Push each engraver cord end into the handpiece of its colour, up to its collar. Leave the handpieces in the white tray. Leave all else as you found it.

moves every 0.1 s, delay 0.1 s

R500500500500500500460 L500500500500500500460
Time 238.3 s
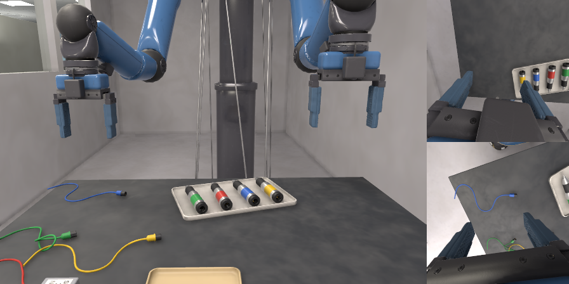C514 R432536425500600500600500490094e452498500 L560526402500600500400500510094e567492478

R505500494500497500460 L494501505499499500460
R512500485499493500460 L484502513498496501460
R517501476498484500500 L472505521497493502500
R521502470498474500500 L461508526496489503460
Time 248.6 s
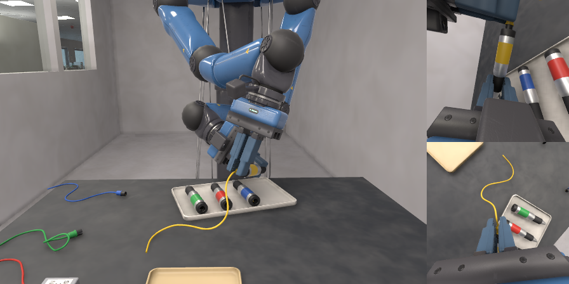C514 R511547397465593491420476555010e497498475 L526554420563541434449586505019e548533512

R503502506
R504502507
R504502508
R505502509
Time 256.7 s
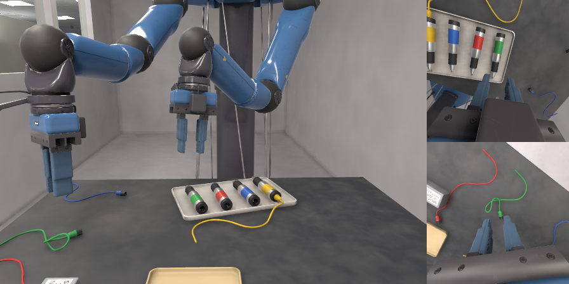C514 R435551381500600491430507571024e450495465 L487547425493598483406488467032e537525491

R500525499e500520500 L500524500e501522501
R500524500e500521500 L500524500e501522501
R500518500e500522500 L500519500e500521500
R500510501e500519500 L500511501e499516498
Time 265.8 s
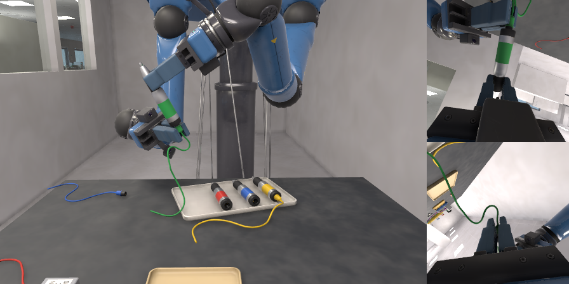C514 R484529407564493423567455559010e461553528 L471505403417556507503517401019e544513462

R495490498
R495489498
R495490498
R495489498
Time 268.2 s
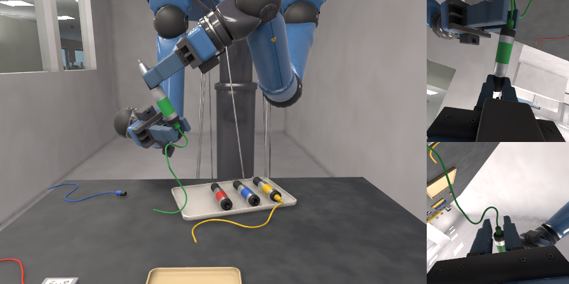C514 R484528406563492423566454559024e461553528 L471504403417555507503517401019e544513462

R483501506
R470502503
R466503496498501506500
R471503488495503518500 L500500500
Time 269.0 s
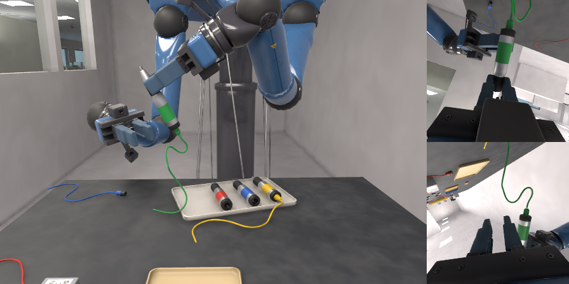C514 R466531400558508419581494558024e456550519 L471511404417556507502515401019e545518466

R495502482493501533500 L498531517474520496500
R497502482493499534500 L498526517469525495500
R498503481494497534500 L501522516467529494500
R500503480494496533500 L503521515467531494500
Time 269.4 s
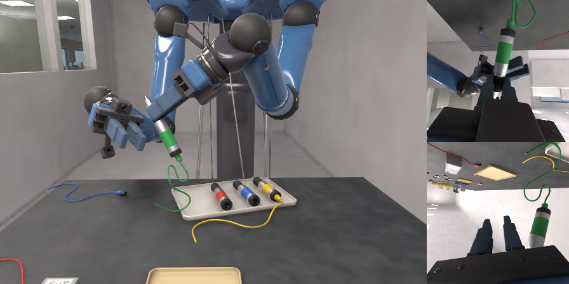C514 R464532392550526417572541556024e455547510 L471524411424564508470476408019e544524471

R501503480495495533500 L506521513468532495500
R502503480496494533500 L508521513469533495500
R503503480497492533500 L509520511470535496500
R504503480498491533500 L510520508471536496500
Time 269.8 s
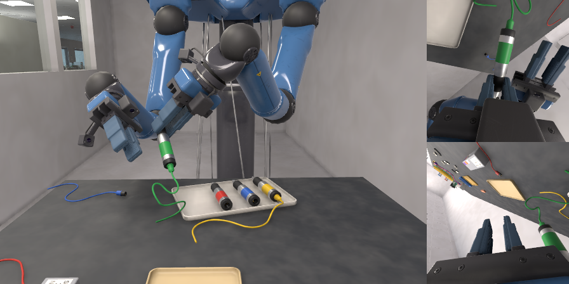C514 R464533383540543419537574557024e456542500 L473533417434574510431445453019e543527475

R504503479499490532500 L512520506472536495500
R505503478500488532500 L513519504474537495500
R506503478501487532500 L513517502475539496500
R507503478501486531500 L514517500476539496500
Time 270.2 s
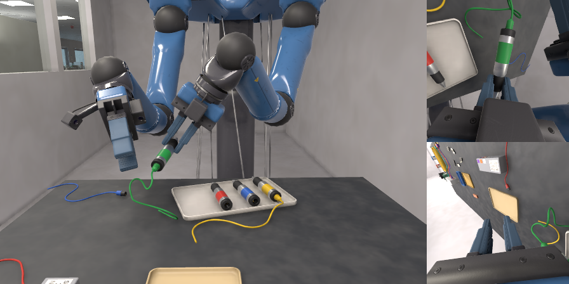C514 R466535373528559424487581558024e459535488 L478542419445583512420444521019e543528476

R507503478502485530500 L514516498478540496500
R507503477503485529500 L513515496479541496500
R507504477504484528500 L512514495480541497500
R507504477505483527500 L511513494482542497500
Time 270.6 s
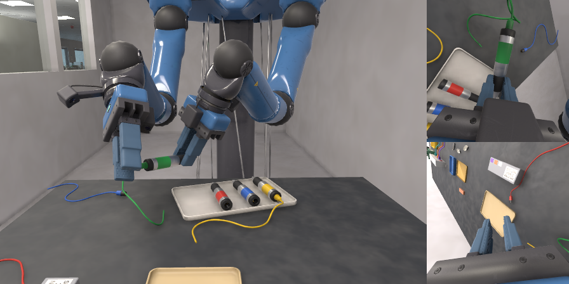C514 R470537363515571432441562552024e463524476 L484549418458590513449465578019e542527476

R506503476506482526500 L511511492483543497500
R506503475507482525500 L509511492484543497500
R504503478507485521500 L507511492486543497500
R502502483505489514500 L506510492488544497500
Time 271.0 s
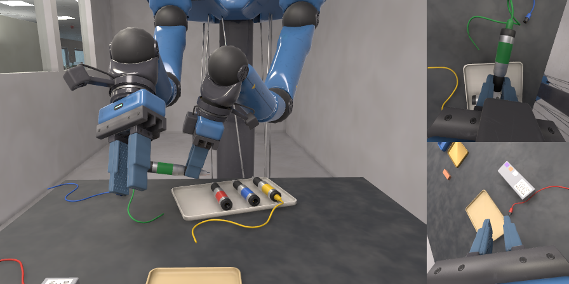C514 R472539352502581442411528536024e468506463 L489555414471595514508488599019e540524473

R499501489502494507500 L505510493489545497500
L503510493491545497500
L501511495493545497500
R500500501500500500500 L500512497494545498500
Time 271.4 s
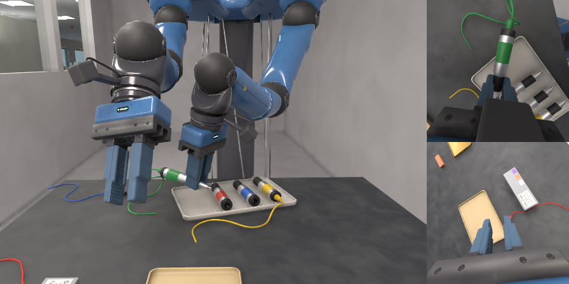C514 R472539348499583444406518529024e469499460 L491560411486598515569499572019e536519470

L502514498495538498500
L504515500497525499500
L504514501499513500500
L503510501500505500500
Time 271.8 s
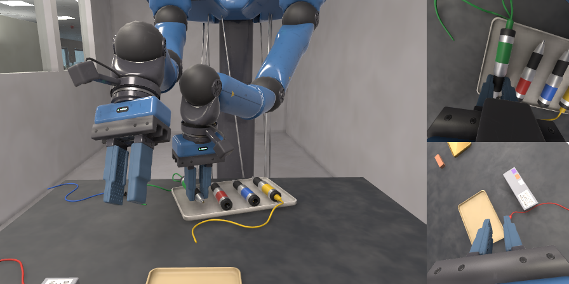C514 R472540348499583445406518529024e469499460 L491566410495599514595500532019e535518471

L501505501
hold
hold
L500499500
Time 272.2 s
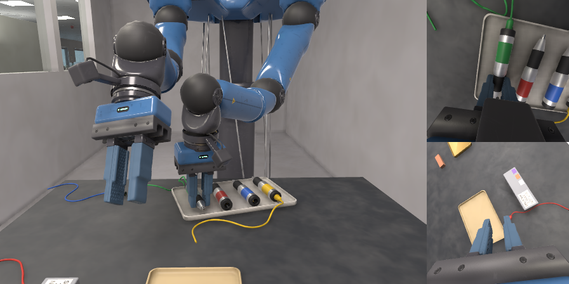C514 R472540348499583444406518529024e469499460 L492569411496599514596500530019e535519471

hold
hold
R500499500500500500504 L500500500500500500521
hold
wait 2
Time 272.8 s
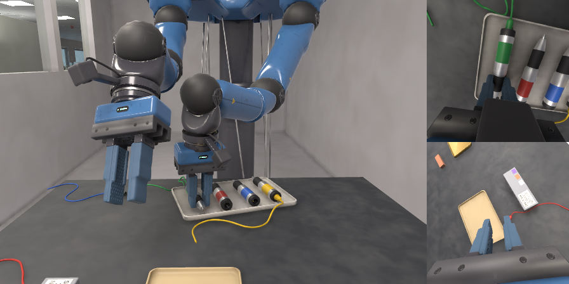C514 R472540348499583444406518529027e469499460 L492569410495599514595500530027e535518471

hold
hold
L500497500499496500500
L500492498498490500500
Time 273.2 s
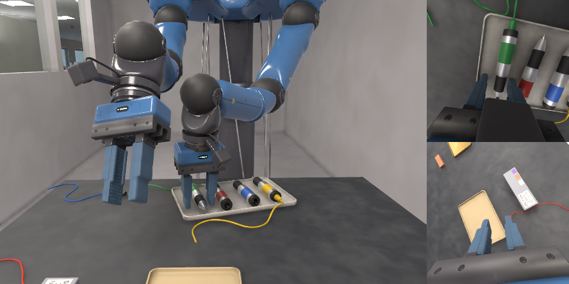C514 R472540348499583444406518529028e469499460 L492569410495599514595500530040e535519471

L501488496497479500500
L501485494495465501500
L501484495494457503500
L502485497495456505500
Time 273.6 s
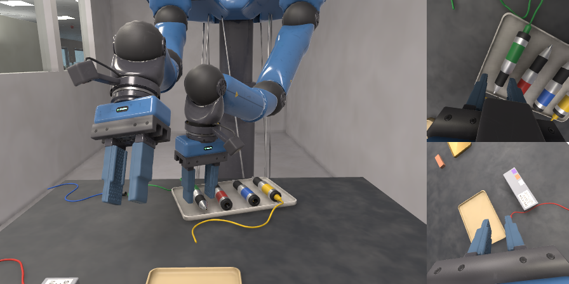C514 R472540348499583445406518529028e469499460 L492563408490599505576504565040e537523474

R497497501 L502485499497456506500
R491492501 L502485501498455507500
R483487501499501502500 L503484503498455509500
R478481501497503504500 L503483506498456511500
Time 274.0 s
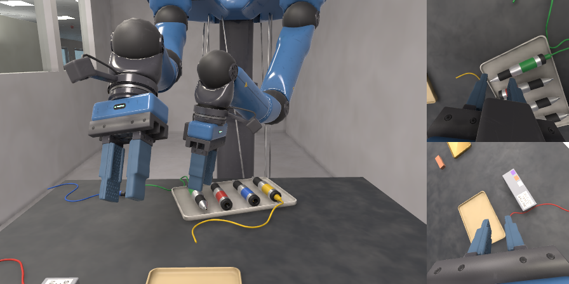C514 R468536348497583444406517530028e467500460 L493556408481597488508514599040e541530479

R478481502495504506500 L504482508500457513500
R481484502494506509500 L505481510501457515500
R491494500494507510500 L506480511502457516500
R505506498493506510500 L506479513502458517500
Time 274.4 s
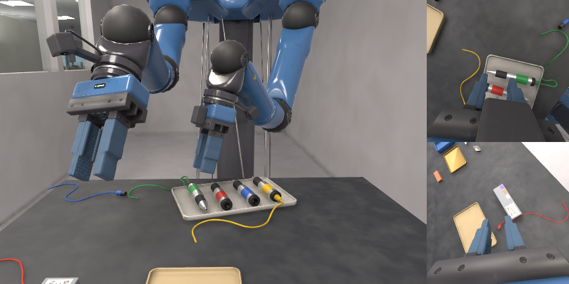C514 R460530349485578439407510535028e467504463 L495548412474593474451510586040e545536487

R514516498494505509500 L506478516503460519500
R519519498495505507500 L506476518504461521500
R518518498496504506500 L507474519505462522500
R514515498496503505500 L508473520505463522500
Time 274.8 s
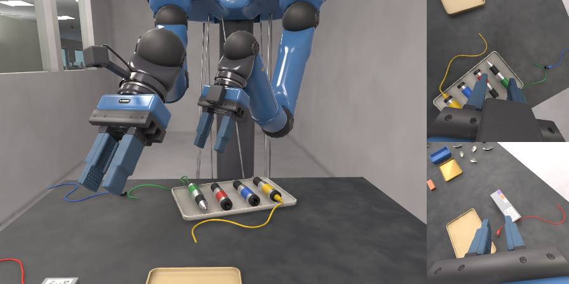C514 R467537348471570435409502542028e475508465 L498538419467586460411485542040e548542494

R509509499 L507475518505468520500
R504504500 L506479514505476517500
L504485508503485511500
R500500500500500500500 L501494503501494505500
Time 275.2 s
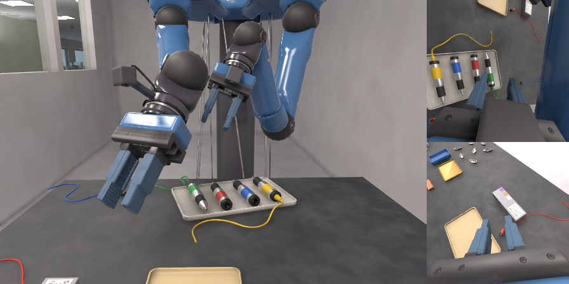C514 R470541347468567433410500544028e477508465 L501528426463579451409458500040e549544497

L500499501
hold
hold
R500501500 L500502500
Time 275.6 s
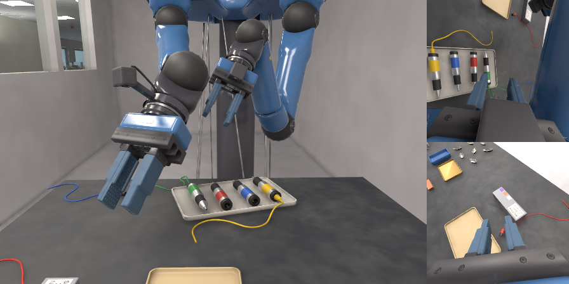C514 R470541347468567433410500544028e477508465 L501527426462578450410456498040e549544498

R500507500e500507500 L500507500e499507500
R500515500e500517500 L500515500e499516499
R500522500e500522500 L500522500e499522500
R500526500e500522500 L499526500e501523503
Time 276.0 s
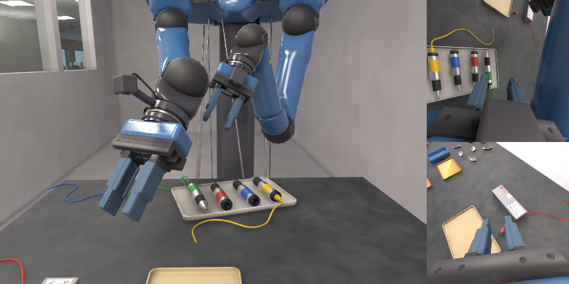C514 R470546347468567433410500544028e477514465 L501532426462578450410456498040e550550498

R500524500e500521500 L500525500e501522503
R500521500e500521500 L500521500e500521500
R500520500e500521500 L500520501e499521500
R500520501e500521500 L500520501e499521500
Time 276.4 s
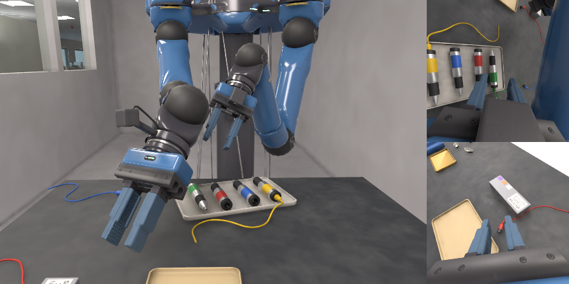C514 R470556347468567433410500544028e477523465 L501543426462578450410456498040e550560499

R500519500e500521500 L500519500e499520499
R500516500e500521500 L500516500e497519496
R500508500e500514500 L500509500e497512496
hold
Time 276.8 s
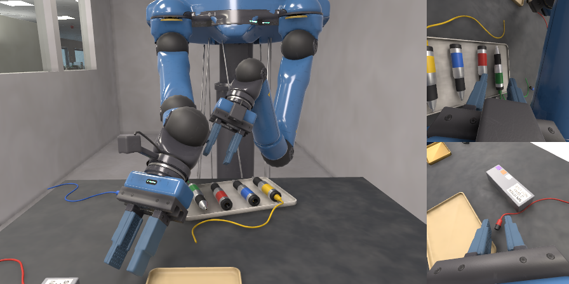C514 R470564347468567433410500544028e477531465 L501551426463578450410456498040e549568498

hold
hold
R500501501
hold
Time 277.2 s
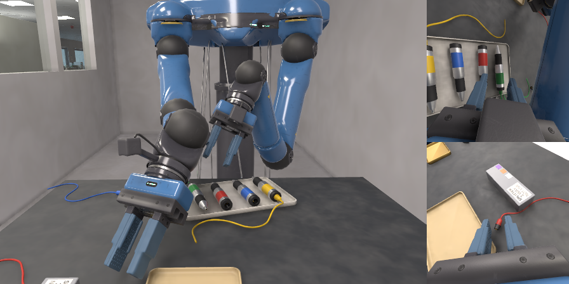C514 R470564347468567433410500544028e477531465 L501551426462578450410456498040e549567498

R499503497
R497507493
R495508491
R496508492
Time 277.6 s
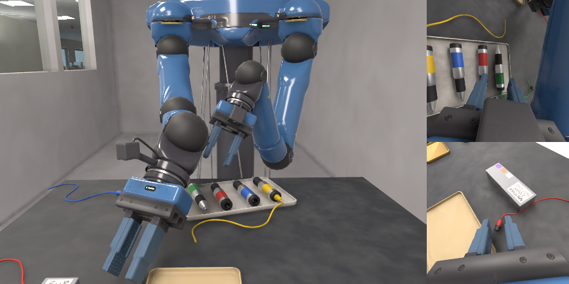C514 R469566345468567433410500544028e476527463 L501551426462578450410456498040e549567498

R497506494
R498504496
hold
hold
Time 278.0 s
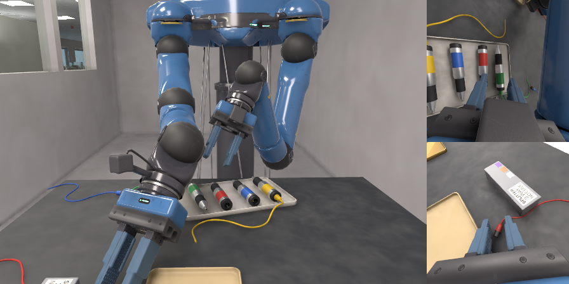C514 R468569343468567433410500544028e476523461 L501551426462578450410456498040e549567498

hold
R500500500500500500472
hold
R500500500
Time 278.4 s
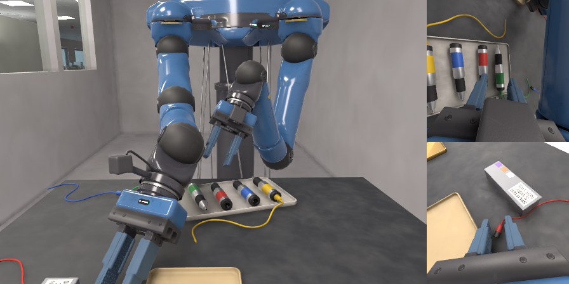C514 R468569343468567433410500544020e476523461 L501551426462578450410456498040e549567498

hold
hold
hold
hold
R499498503
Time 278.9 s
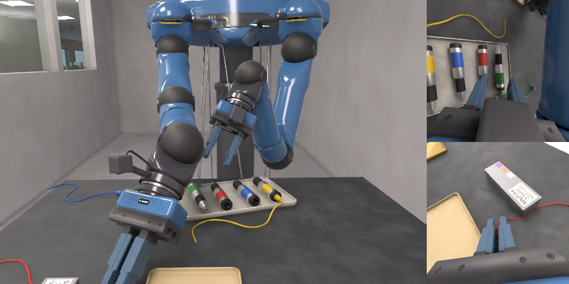C514 R468569343468567433410500544010e476523461 L501551426462578450410456498040e549567498

R498493507
R496490515500501500500
R495490526500502500500
R494492534500502500500 L500499501
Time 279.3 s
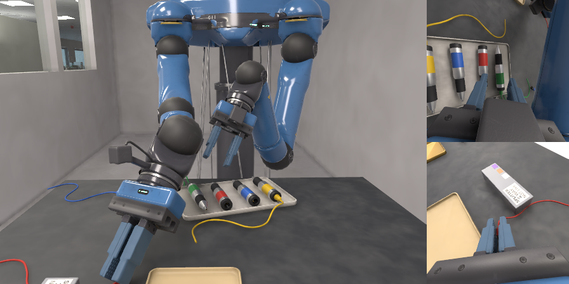C514 R466565351467567434411500545010e475535467 L501551426462578450410456498040e549567498

R491493542500503501500
R489495550500504501500
R488499555500504500500
R488501556500504500500
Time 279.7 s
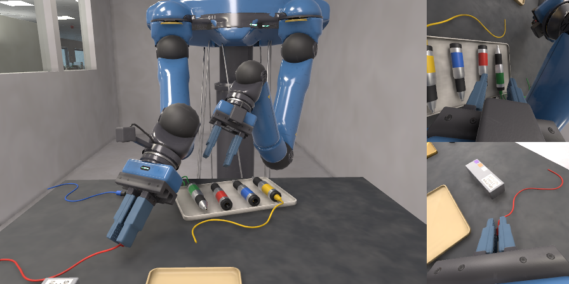C514 R462563370464567435413500548010e473553482 L501551426462578450410456498040e549567498

R489503550
R491506541501502500500
R493508531
R495509522
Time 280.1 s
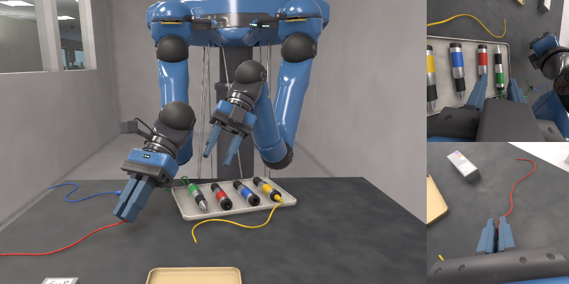C514 R458565389463567436414500551010e471564496 L501551426462578450410456498040e549567498

R496509513
R498507506
R499503502
hold
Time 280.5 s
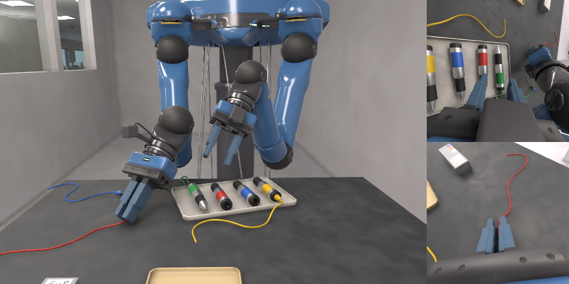C514 R457568393462567436414500551010e470566500 L501551426462578450410456498040e549567498

R500500500
hold
hold
R500500500500500500514
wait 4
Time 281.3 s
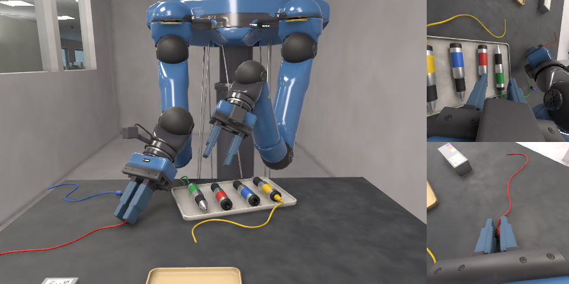C514 R457569392462567436414500551024e470566500 L501551426462578450410456498040e549567498

hold
hold
hold
hold
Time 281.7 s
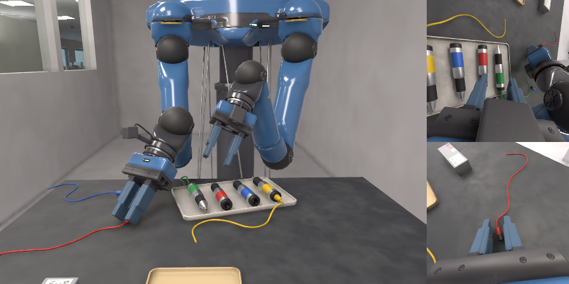C514 R457569392462567436414500551024e470566500 L501551426462578450410456498040e549567498

hold
hold
R500498500 L500499500
R500494500e500495500 L500495500e500495500
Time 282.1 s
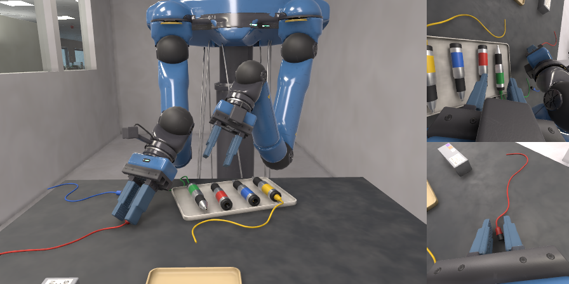C514 R457569393462567436414500551024e470566500 L501551426462578450410456498040e549567498

R500489500e500489501 L500489500e500488500
R500483501e500483501 L500483500e500482500
R500479501e500480500 L500478501e499479499
R501474500e501478498 L500473501e497477497
